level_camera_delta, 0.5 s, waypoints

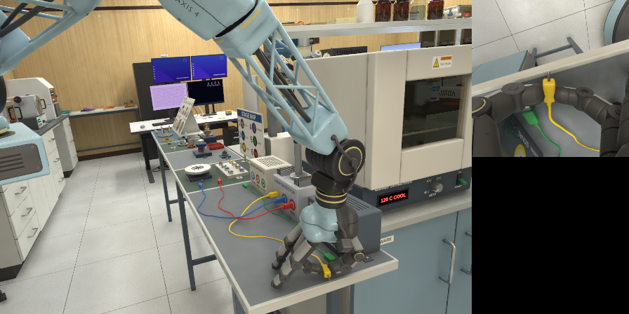R 159 445 602, -5 99 10, -100 -5 1, 10, tips 0 -19 157, 30 108 171, 0 14 159, -30 101 173. Camera 1308, -2 27 96, 100 8 0

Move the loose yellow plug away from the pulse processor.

R426490479500491499490t500506497i500499500m500490495r500494503
